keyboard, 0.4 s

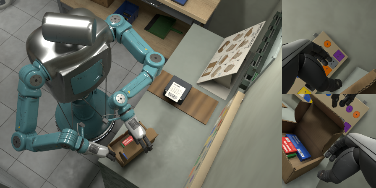R -57 1256 339, 34 94 1, 87 -31 -37, 36, tips 15 21 124, 21 72 125, 4 73 125. L 92 1122 344, 33 86 -38, -56 51 66, 50, tips 15 -14 124, 21 -79 125, 4 -79 125. Base. Camera 2209, 7 88 47, 100 -8 0

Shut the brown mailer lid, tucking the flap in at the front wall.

R> d6 f2 i13 e10 l1 x1 L> x1
